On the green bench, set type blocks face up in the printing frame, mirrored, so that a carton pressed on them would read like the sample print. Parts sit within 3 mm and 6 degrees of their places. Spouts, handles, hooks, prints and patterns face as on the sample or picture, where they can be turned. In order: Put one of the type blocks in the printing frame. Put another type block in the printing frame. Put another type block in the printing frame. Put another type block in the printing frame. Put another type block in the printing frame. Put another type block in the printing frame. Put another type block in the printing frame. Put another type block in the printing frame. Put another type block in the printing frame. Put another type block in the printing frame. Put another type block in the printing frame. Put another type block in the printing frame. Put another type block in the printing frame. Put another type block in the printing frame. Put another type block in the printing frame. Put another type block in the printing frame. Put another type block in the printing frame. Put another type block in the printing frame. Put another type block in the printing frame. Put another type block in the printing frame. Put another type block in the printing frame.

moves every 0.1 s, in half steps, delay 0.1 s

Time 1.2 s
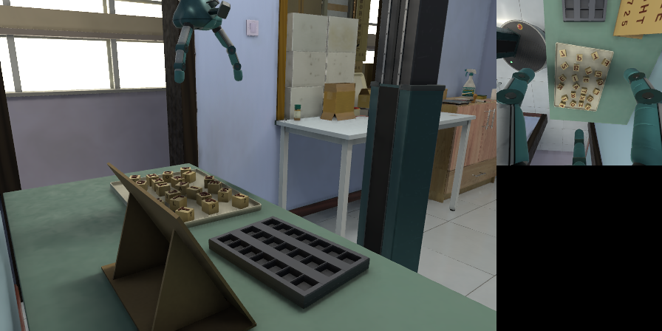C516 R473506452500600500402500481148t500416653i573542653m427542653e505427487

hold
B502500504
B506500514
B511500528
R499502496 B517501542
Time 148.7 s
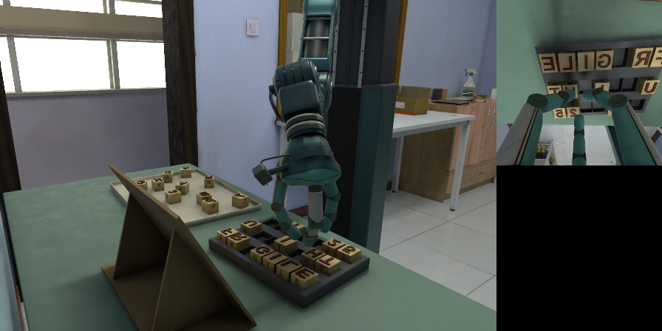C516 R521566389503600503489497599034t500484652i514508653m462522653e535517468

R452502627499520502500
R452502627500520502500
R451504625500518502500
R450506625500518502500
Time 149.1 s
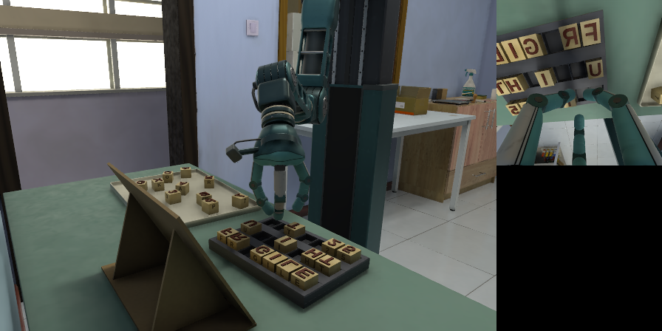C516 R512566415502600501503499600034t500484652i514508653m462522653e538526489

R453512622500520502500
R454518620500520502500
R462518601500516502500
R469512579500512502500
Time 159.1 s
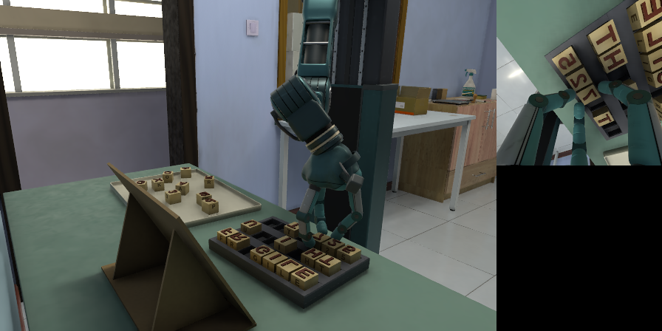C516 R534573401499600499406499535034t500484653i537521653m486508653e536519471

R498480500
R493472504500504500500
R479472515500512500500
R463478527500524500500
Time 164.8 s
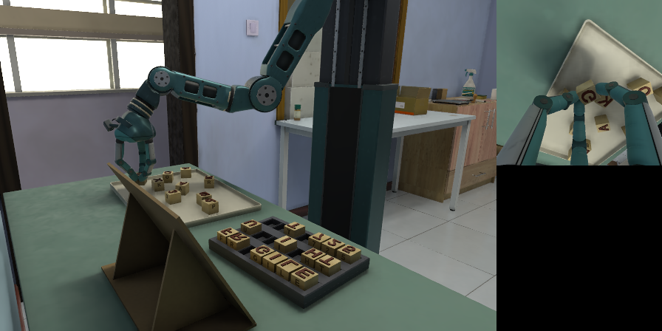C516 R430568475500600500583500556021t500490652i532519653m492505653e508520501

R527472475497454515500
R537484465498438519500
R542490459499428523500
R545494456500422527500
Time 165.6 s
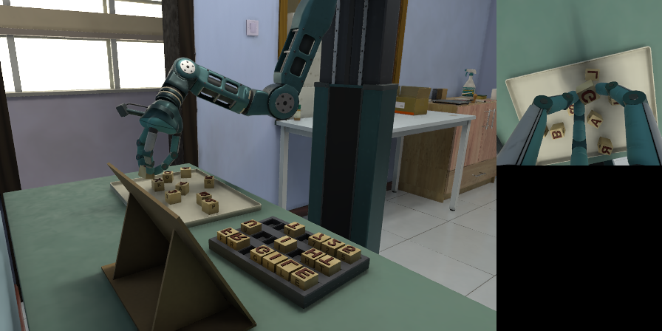C516 R443560461475596488510514599021t500490652i532519653m492505653e521525503

R543496457509422531500
R543496457512422532500
R541496457512424534500
R541496457515424536500
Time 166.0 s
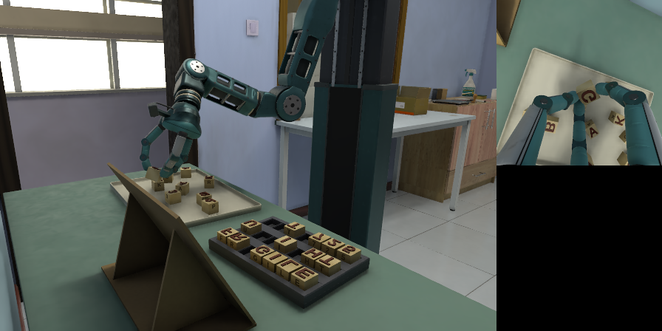C516 R452559451463590478453503588021t500490652i532519653m492505653e525526502

R543496457517424537500
R541496455517426539500
R541496455517428539500
R541496455519430539500
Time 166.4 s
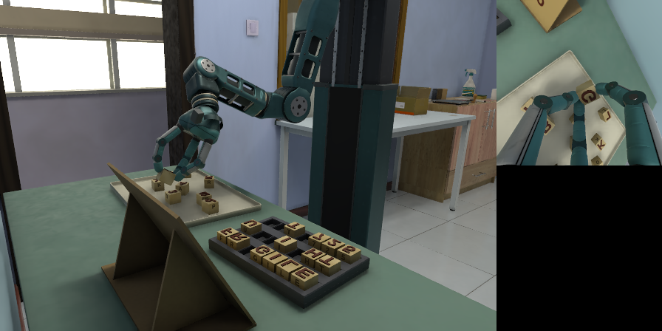C516 R461558442455582465418477552021t500490652i532519653m492505653e528527500

R543498455522430540500
R543498455522430542500
R542498453522430542500
R542498451524430542500
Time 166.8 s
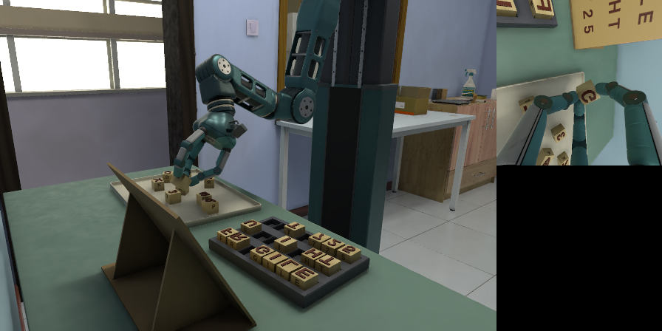C516 R469557433453575453415448503021t500490652i532519653m492505653e531527498

R542498451525432543500
R544498451527432543500
R545500448529432543500
R547500446530432540500
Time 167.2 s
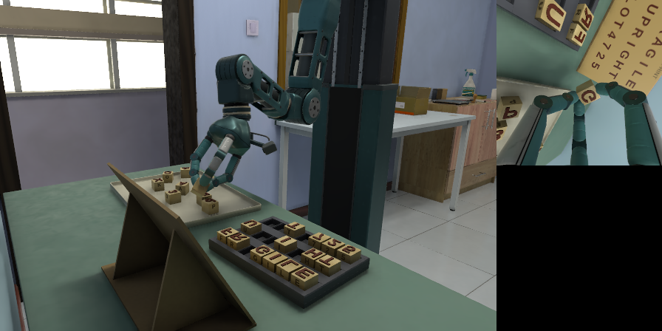C516 R478557422456570444445429456021t500490652i532519653m492505653e534527494

R547500448532432538500
R549500447535432535500
R549500447538432532500
R551502447539432528500
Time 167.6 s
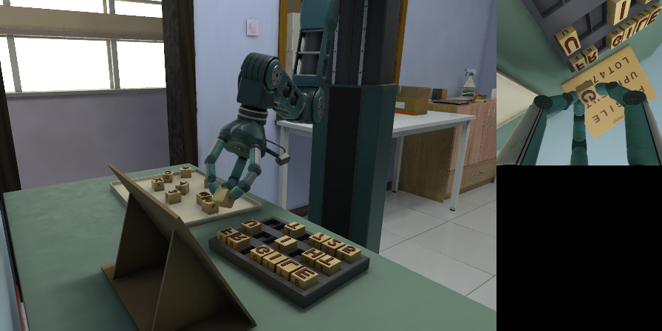C516 R488557411465572440494435425021t500490652i532519653m492505653e536526488

R551504447543432525500
R552506449544432520500
R554506450546432514500
R552510453549432509500
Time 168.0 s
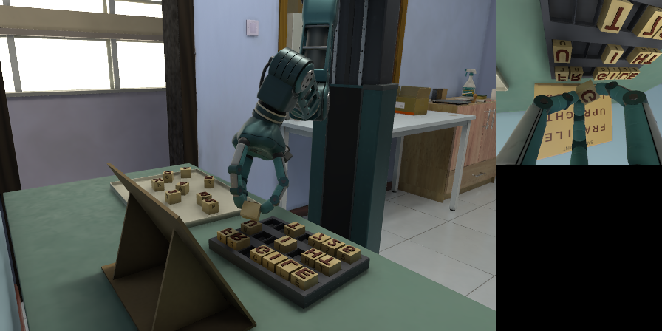C516 R499558401478584450543462418021t500491652i532519653m492505653e537522476

R551512453550432504500
R549518455551434500500
R548522460549438497500
R542522468542446494500
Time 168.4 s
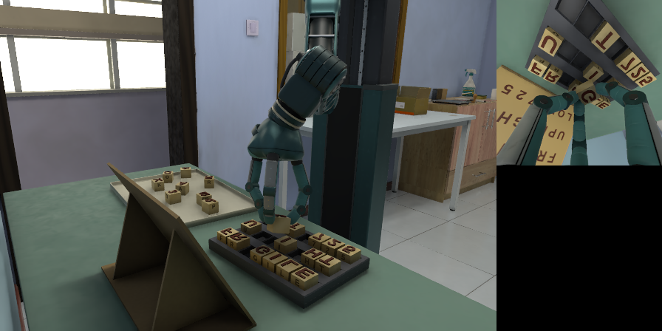C516 R510561392493597476579491440021t500491652i532519653m492505653e539512460

R533516474532458495500
R521510485519474495500
R511504493510486498500
R502502500504496499500
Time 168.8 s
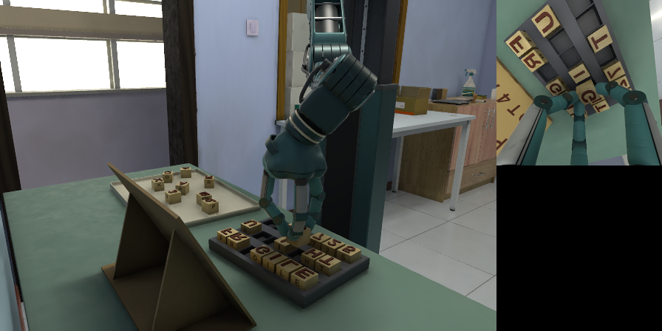C516 R517565387500600499594499465021t500491652i532519653m492505653e541501447

hold
hold
hold
R500506500500500498500
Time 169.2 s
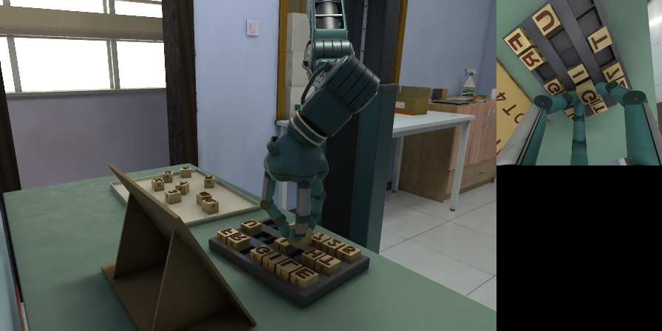C516 R517565387501600501594500467021t500491652i532519653m492505653e541500446

R500512500
R498516500500500498500
R498520500500500498500
R500522500
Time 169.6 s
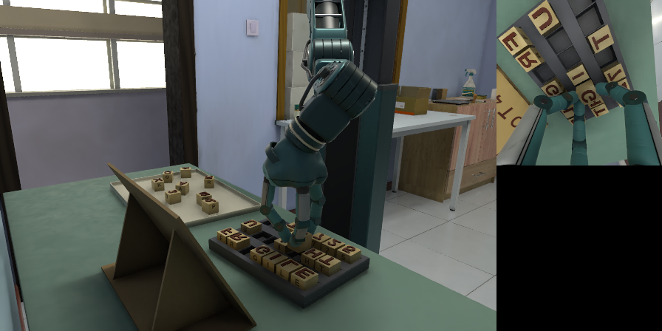C516 R517568387502600500594498467021t500491652i532519653m492505653e540499446

R500522500
R500518500
R500514500
R500508500
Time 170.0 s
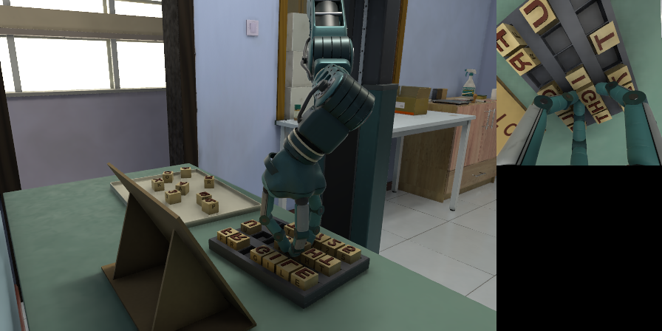C516 R517572387502600500594498467021t500491652i532519653m492505653e540498445

R500504500
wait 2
R500500500
hold
Rt500495500i504502500m494504500
Rt500492500i507504500
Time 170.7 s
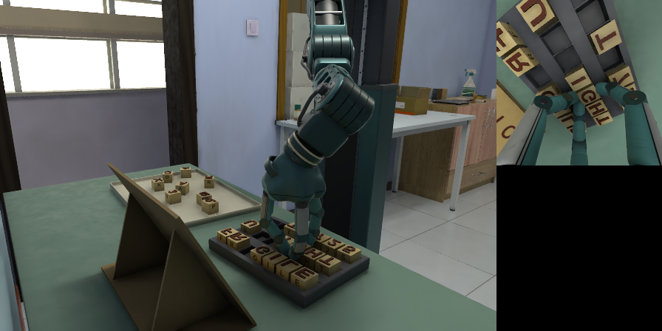C516 R517573387502600500594498467021t500491652i532519653m492505653e540498444

Rt500491500i510506500
Ri507504500m494503500
Rt500500501i500500499m498501500
Ri496498499m501500500
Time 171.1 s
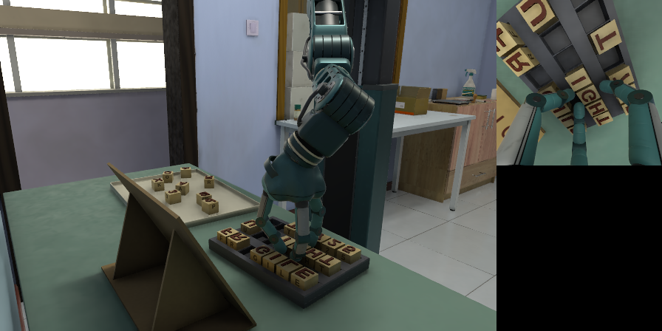C516 R517573387502600500594498467038t500482652i540523653m486508652e540498444

Rt500503500i494497499
Rt500502500i497498500
Rt500501500i499500500
hold
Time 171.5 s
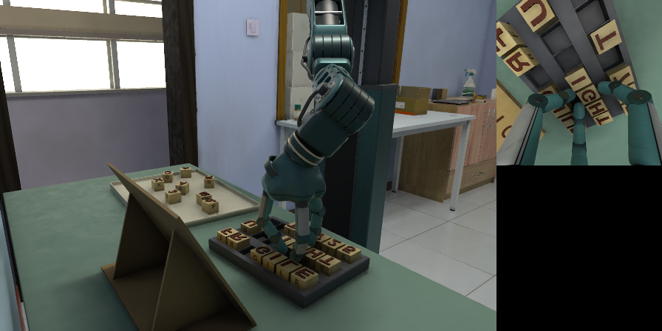C516 R517573387502600500594498467032t500485652i536521652m486508652e540498444

hold
R500496500
R500488500e500486498
R500474500e500470498
R500460500e500458498
R500448502e500458502
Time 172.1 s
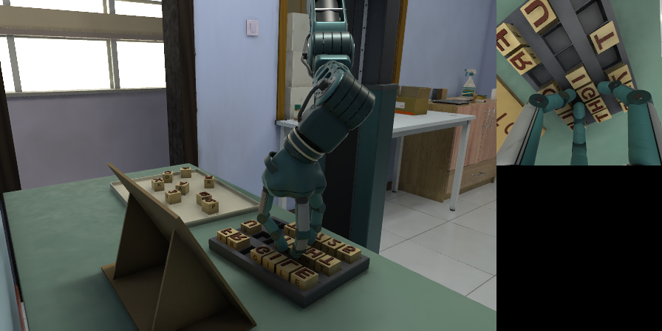C516 R517570387502600500594498467032t500485653i536521652m486508652e540495444

R500442502e499458504
R500444500e500456502
R500452500e500456500
R500456500e500456500
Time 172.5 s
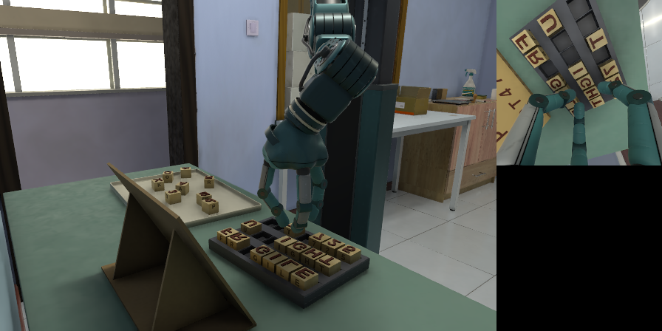C516 R517559387502600500594498467032t500485653i536521652m486508652e540486445

R500458500e500454500
R500456500e500454500
R500456500e500454498
R500458500e500454500
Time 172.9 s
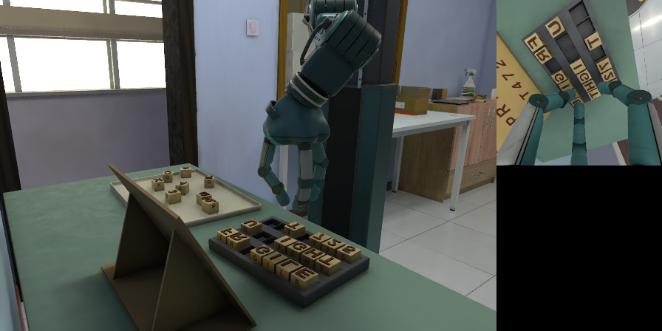C516 R517550387502600500594498467032t500485653i536521652m486508652e540477445

R498456500e500456500
R498456500e500456500
R500462502e500452498
R500476502e499454494
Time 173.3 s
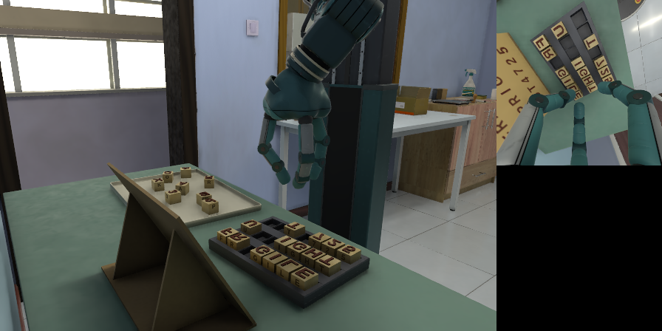C516 R517541387502600500594498467032t500485653i536521652m486508652e540468445

Re499474496
R500498500
hold
hold
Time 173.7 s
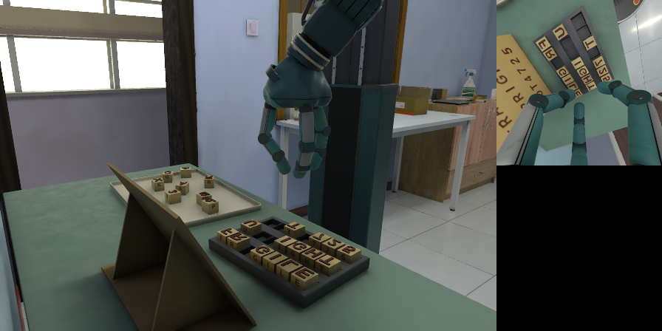C516 R517538387502600500594498467032t500485653i536521652m486508652e540462444

hold
R497500505500502500500
R493502514500506500500
R484506537500512500500
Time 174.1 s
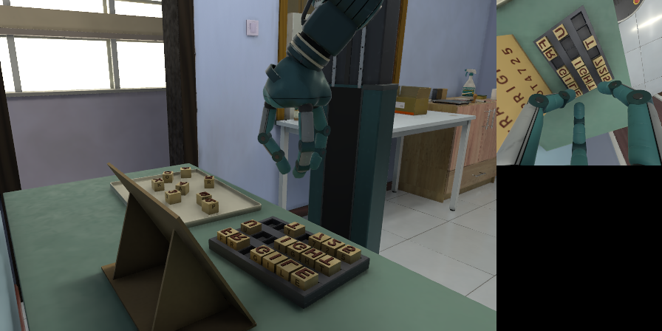C516 R517538387502600500594498466032t500485653i536521652m486508652e540462444

R473512560500520500500
R459520588502530500500
R449524607502538500500
R444526618502542501500
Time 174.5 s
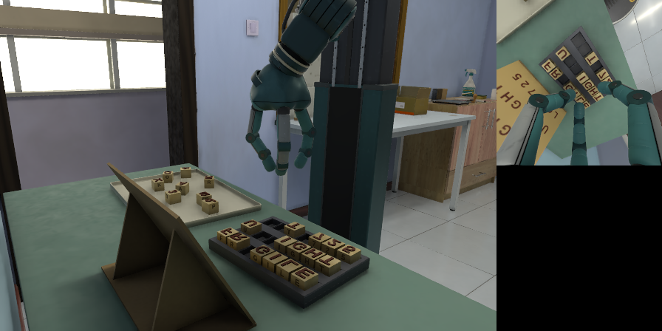C516 R511541401503600500587498451032t500485653i536521652m486508652e538473454

R444526620500542502500
R444526620500544502500
R444528620502544500500
R443528623502542500500
